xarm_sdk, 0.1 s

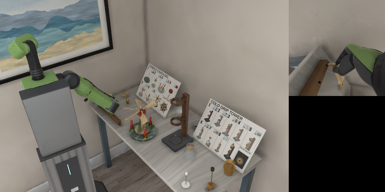R 428 -434 825, 3 -56 -83, 100 4 1, 0, tips 15 35 124, 16 54 126, 7 44 66, -10 41 58. Base. Camera -1378 108 2052, 74 -39 -55, -49 -87 -4
arm.set_servo_cartesian([427.8, -434.5, 824.7, 179.6, 34.1, 92.0])
arm.set_gripper_position(0)
arm.move_thumb(15.2, 34.9, 123.8)
arm.move_index(16.2, 53.8, 125.9)
arm.move_middle(6.6, 44.4, 66.0)
arm.move_ring(-9.8, 41.3, 58.5)
base.move(0.0, 0.0, 0.0)

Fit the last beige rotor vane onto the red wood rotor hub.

arm.set_servo_cartesian([413.9, -400.1, 836.2, 178.9, 32.2, 93.7])
arm.move_thumb(15.4, 40.8, 122.4)
arm.move_index(17.2, 48.0, 123.3)
arm.move_middle(6.6, 44.4, 65.9)
arm.move_ring(-9.8, 40.8, 58.7)
base.move(0.1, 0.0, 0.0)
